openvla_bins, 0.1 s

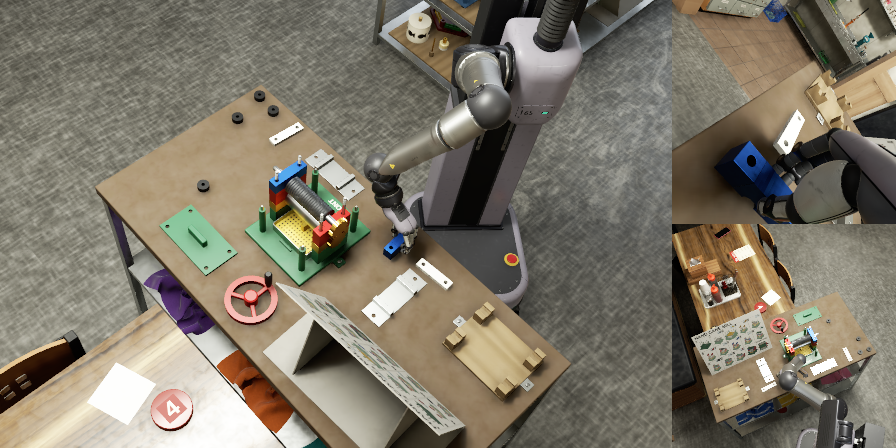R 153 32 1912, -11 57 81, 69 63 -35, 19, tips 10 25 106, 18 56 107, 3 57 108, -11 69 102. Base. Camera 1646, 6 -54 -84

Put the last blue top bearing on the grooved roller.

124 123 113 128 128 128 12 128 128 128 128 128 128 128 128 128 128 128 128 128 128 128
